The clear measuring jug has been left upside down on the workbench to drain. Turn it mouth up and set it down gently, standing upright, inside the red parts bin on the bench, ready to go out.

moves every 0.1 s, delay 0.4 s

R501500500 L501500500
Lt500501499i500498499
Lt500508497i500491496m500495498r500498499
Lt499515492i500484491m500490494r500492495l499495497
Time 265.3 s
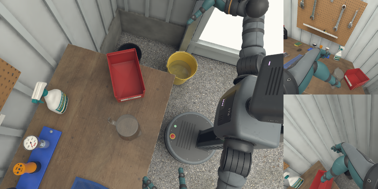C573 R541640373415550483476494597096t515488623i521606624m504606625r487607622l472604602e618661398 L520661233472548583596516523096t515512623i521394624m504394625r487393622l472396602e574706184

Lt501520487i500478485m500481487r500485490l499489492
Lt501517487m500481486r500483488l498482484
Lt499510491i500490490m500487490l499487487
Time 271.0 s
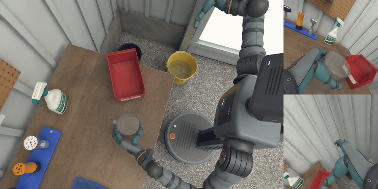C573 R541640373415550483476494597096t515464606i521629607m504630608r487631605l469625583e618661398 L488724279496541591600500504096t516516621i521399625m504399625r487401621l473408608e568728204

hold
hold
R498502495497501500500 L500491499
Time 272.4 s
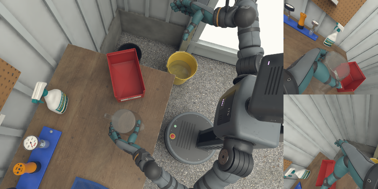C573 R533648362416548475482520596096t515464606i521629607m504630608r487631605l469625583e606655396 L485705280498535594598484508096t515514622i521398625m504399626r487400621l473407608e556723205

R486516478486502498500e482498494 L497493501508496486500
R486515478486502498500 L497494501509496485500
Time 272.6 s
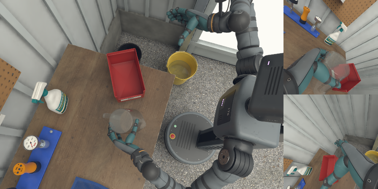C573 R529652356416546471486533593096t515464606i521629607m504630608r487631605l469625583e601654395 L484701280498527596595469510096t515513622i521398625m504398625r487399621l473407608e553722206

R486515479487503498500 L497495502508495485500
R486516479486503498500 L498495502508495486500
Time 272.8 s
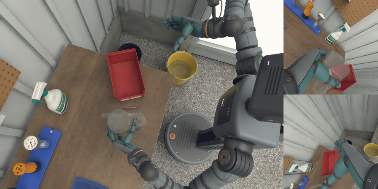C573 R526654352416545469488540591096t515464606i521629607m504630608r487631605l469625583e596653394 L483700280498523597592461511096t515513622i521397625m504398625r487399621l473407608e551721207

R487514480486503498500 L498496502508496486500t496479502r500509502
R487514481487503498500 L498496502508496486500
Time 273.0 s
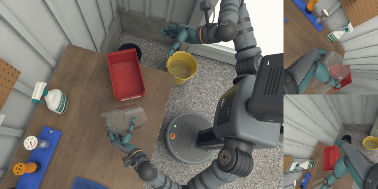C573 R523658347416543466491550586096t515464606i521629607m504630608r487631605l469625583e592653392 L482698280497517599586451511096t515513622i521397625m504398625r488399621l473407608e549721209

R487514481487502498500 L498496503508496486500
R488513481486502498500 L499497503508496485500
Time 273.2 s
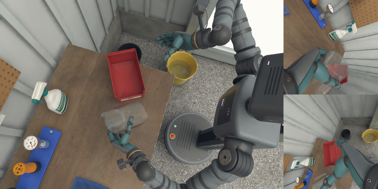C573 R519661342416541464494559581096t515464606i521629607m504630608r487631605l469625583e587653391 L481697281495510599579440510096t515513622i521398625m504398625r488399621l473407608e547721210

R489512482486503498500 L500497504508496485500
R489512483487503498500 L500497504508496486500t497480502
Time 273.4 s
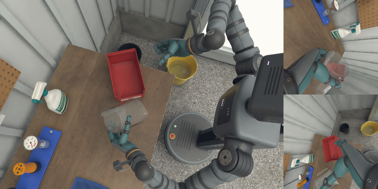C573 R515666336416538461498569572096t515464606i521629607m504630608r487631605l469625583e583654389 L480695281492504600570429508096t515513622i522398625m504398625r488399621l473407608e546720211

R489512485487503498500 L500497504508496486500
R490510486486503498500 L500497504508496486500
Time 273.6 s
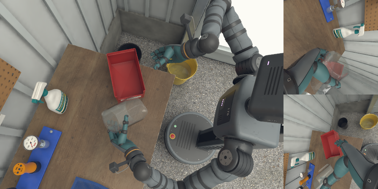C573 R512669332416535459500576565096t515464606i521629607m504630608r487631605l469625583e580656388 L479694282489499599561421506096t515513622i522398625m504398625r488398622l473407608e545720213

R491509486486503498500 L501497504508495486500
R492508488487503499500 L501497504508495486500
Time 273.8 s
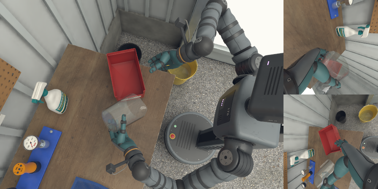C573 R509672328415532457503583556096t515464606i521629607m504630608r487631605l469625583e576657386 L478694283485494599551414503096t515513622i522398625m504398625r488398622l473407608e543720214

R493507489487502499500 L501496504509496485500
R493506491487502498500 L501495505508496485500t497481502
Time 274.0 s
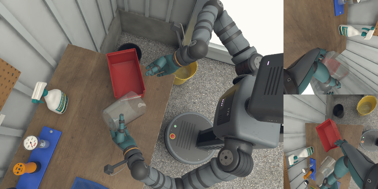C573 R506674325415530457505587549096t515464606i521629607m504630608r487631605l469625583e574659385 L478693283482491598544410499096t515513622i522398625m504398625r488399622l473407608e542720216

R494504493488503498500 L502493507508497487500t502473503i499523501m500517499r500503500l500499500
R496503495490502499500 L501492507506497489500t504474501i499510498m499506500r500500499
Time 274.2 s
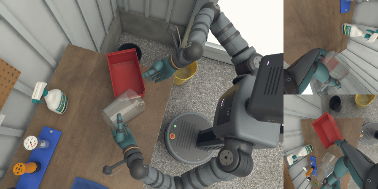C573 R503676321414526456509593537096t515464606i521629607m504630608r487631605l469625583e572662384 L477693284476486596531405494096t515513622i522398625m504398625r488399622l473406608e542721217

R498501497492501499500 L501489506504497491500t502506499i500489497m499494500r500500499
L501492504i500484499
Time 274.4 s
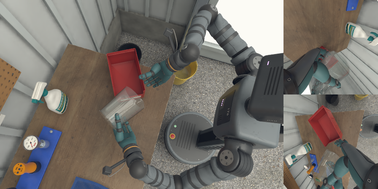C573 R501678318414522455510596527096t515464606i521629607m504630608r487631605l469625583e570664384 L477692285471483594520403488092t514509623i522402626m505401625r488401622l472406608e541721219

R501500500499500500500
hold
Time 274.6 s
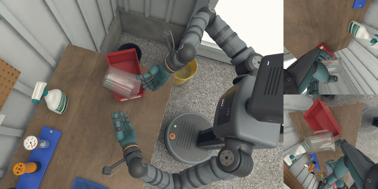C573 R499679316413519455513598518096t515464606i521630607m504630608r487631605l469625583e569666383 L477690286466480592510402483061t513493625i521419628m505413625r488407623l472406608e540721220

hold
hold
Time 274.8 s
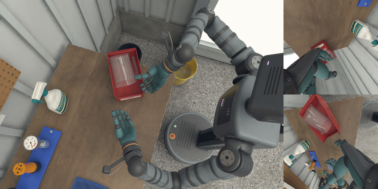C573 R499679315413517454514598511096t515464606i521630607m504630608r487631605l469625583e569668383 L476688288463480591503402479047t515480626i520422626m504415625r488406622l472406607e538720222

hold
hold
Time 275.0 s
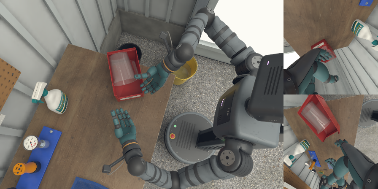C573 R498679315413517454514599510096t515464606i521630607m504630608r487631605l469625583e569668384 L476687288462480590503402479073t515496624i521408626m504408625r488407622l472406607e538719222

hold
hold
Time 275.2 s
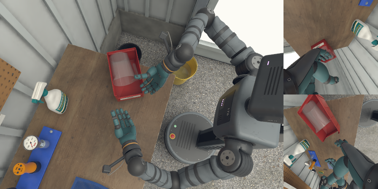C573 R498679315413517454514599510096t515464606i521630607m504630608r487631605l469625583e569668384 L476687288462480590503402479075t514498624i521408626m504408625r488407622l472406607e538719222

R500503501500504500500t500504505i500495505m500495505r500495505l502496505 L501498491t501504500i500496499m500496500r500496500l500497499
R499507503500509500500t500510509i500490509m500490509r500489509l502491510 L501497480t501510500i500490499m500490500r500491500l500493497
R498511503500512500500t500512509i500489509m500488509r500487510l502489511 L501496470t501514499i500486498m500485500r500486499l500493496
R497513504499515500500t500510507i500487509m500487509r500487509l501489510 L500496464t500516495i500484495m500483496r500484496l500487492
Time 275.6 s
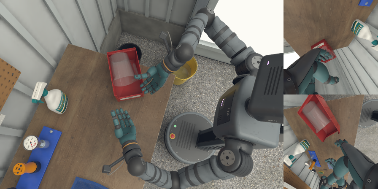C573 R498679315413517454514599510096t515464606i521630607m504630608r487631605l469625583e569668384 L476687288462480590503402479076t514498624i521408626m504408625r488407622l472406607e538719222

R496515505499517500500t500507504i500487508m500488508r500488508l501489509 L500495460t500515493i500484492m500485493r500483492l499484489
R495515506500517500500i500488507m500488507r500488506l500490508 L500494458t501517491i500484489m500484490r500484490l498481486
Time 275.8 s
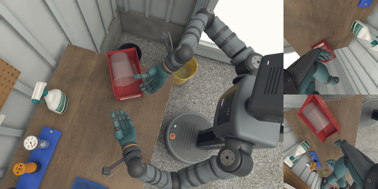C573 R498680316412517457514599510096t515465607i521629608m504629609r487630606l470624584e569668383 L476687286462480590503402479077t515499624i521407626m504407625r488406622l472405607e538719221

R494515506500517499500t500504502i500489506m500488504r500487504l500490506 L500495458t498516488i500482486m500482487r500485488l497483484
R494515507499518499500t500505503i500489504m500488502r500488502l500490505 L500495459t499513489i500487488m500486489r500490492
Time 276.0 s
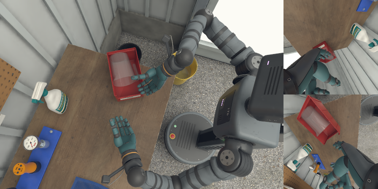C573 R497682317408517465515599509096t515472614i521621615m504621616r487621613l471617592e568668382 L476686280462480590503402479095t515508624i521397625m504398625r488398622l473401605e539718218

R495515507499518500500t500507504i500490502m500489501r500489500 L501495463t500508492r500492493
R495515507500518500500t500508503i500490500m500488500r500488500l501498502 L501495468t498503497
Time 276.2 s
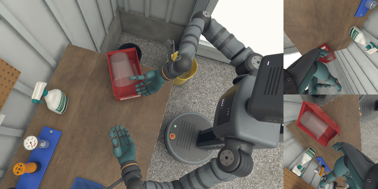C573 R496686318404517477516599506096t515477618i521614620m504614621r487614618l472611598e566669380 L476685271462480590503402479096t515519620i521390622m504388622r488387618l473393600e541717214

R494516506500517500500t500512504i500489500m500488500r500489500 L501496475t500501499l499496496
R494515506500517500500t500512502i500489500m500489500r500495500 L501497482
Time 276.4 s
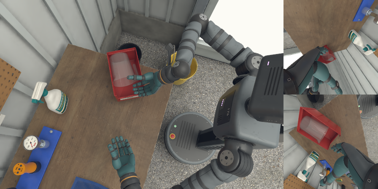C573 R493690321402517493517598503096t515481619i521605624m504604625r487603622l472602603e563670378 L476684259463480590503402479096t515531612i521376612m504374612r488375609l471381590e542715209

R494515507499517499500t500511501i500495500m500495500r500495500l500499501 L501498491
R494516507499518499500t500512500i500496500m500497500r500496500l500498501
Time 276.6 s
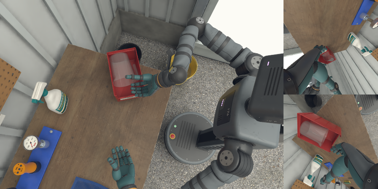C573 R492693322402517504517598501096t515483621i521599626m504599625r487598622l472598605e560671375 L475683252462480590503402479096t515535607i521371608m504370608r488372607l470378588e543713206

R495516507500518500500t500511500l500496502
R495515506500517500500t500503501i500497500m500497500l500492503
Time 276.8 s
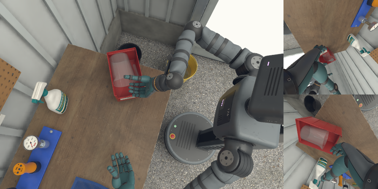C573 R490697324404517520517598498083t515492624i521591626m504589625r487589622l472598605e557672371 L475682245463480590503402479096t514536607i521371607m504369608r488369604l470376585e544712204

R495515505499517500500t500515500i500490499m500494499l500492502
R496516505499517500500t500503500i500499500m500500499l500497501e491501480
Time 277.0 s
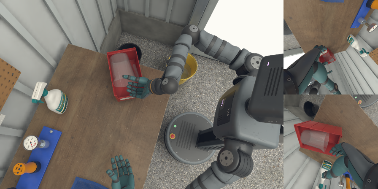C573 R488701326407519533518598495072t515499625i521587626m504586625r488587622l472598606e555673367 L475682243463480590503402479096t515536607i521371607m504369608r488369604l469375583e544711203

R497515505500516500500t500500499i500502500m500502500l500497500e492495481
R497513505500515500500t500496499
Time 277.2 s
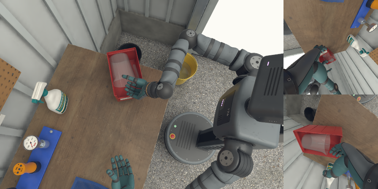C573 R487704328413518546517598493064t515506625i521585626m504585625r488585622l473595607e552675363 L475682244462480590503402479096t515536607i521371607m504369608r488369604l469375583e544711203

R498511505499512500500
R500509504499508500500
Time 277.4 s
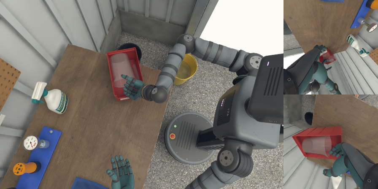C573 R486708329420519557516598490054t515511625i521580625m504581625r488585622l473588609e550677359 L475682244462480590503402479096t515536607i521371607m504369608r488369604l469375583e544711203

R501504502500504500500
hold
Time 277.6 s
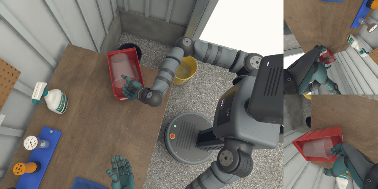C573 R485711331428519566514598488059t515510625i521583625m504584625r488585622l473588609e549675355 L475682244462480590503402479096t515536607i521371607m504369608r488369604l469375583e544711203

hold
hold
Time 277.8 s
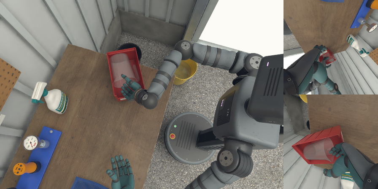C573 R485713332433519571514598487060t515509624i521584625m504584625r488585622l473587609e548677352 L475682243462480590503402479096t515536607i521371607m504369608r488369604l469375583e544711203

hold
R502499501 L502500501
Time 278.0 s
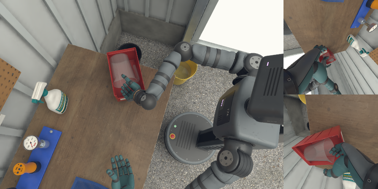C573 R485715332435519574513598486060t515509624i521584625m504584625r488585622l473587609e547677350 L475682244462480590503402479096t515536607i521371607m504369608r488369604l469375583e544711203

R503499502
hold
L502499502
hold
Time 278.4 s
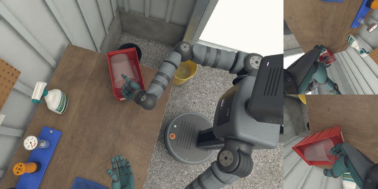C573 R485715332435519574513598486060t515509624i521584625m504584625r488585622l473587609e547677350 L475682244462480590503402479096t515536607i521371607m504369608r488369604l469375583e544711203

L502499501
hold
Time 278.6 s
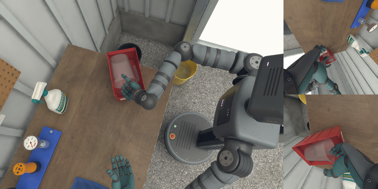C573 R485714332435519574514598486060t515509624i521584625m504584625r488585622l473587609e547677351 L475682244462480590503402479096t515536607i521371607m504369608r488369604l469375583e544711203

hold
hold
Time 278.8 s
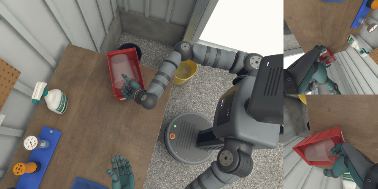C573 R485714332435519574513598486060t515509624i521584625m504584625r488585622l473587609e547677351 L475682244462480590503402479096t515536607i521371607m504369608r488369604l469375583e544711203

hold
hold
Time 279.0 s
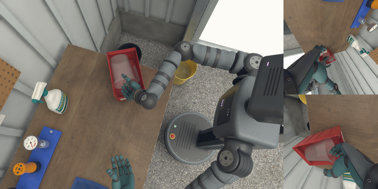C573 R485714332435519574514598486060t515509624i521584625m504584625r488585622l473587609e547677351 L475682244462480590503402479096t515536607i521371607m504369608r488369604l469375583e544711203

hold
R499504507t500505500i500496500m500496500r500496500l500495500
R496508514500501500500t500506500i500495500m500495500r500495500l500494500
R495508518t500506500i500495500m500495500r500495500l500494500
R496505517t500505500i500495500m500495500r500495500l500494500
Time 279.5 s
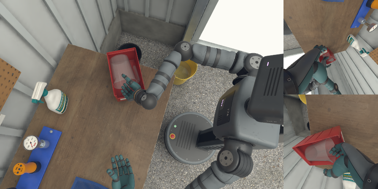C573 R485714332435519574514598486060t515509624i521584625m504584625r488585622l473587609e547677351 L475682244462480590503402479096t515536607i521371607m504369608r488369604l469375583e544711203

R498503513t500504500i500495500m500495500r500495500l500494500
R499501508t500503500i500495500m500495500r500495500l500494500
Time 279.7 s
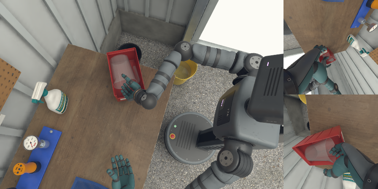C573 R484715333435519574514598486058t515510624i521583625m504584625r488584622l473585609e548678351 L475682244462480590503402479096t515536607i521371607m504369608r488369604l469375583e544711203

Rt500503500i500495500m500495500r500495500l500494500
Rt500504500i500495500m500495500r500495500l500494500
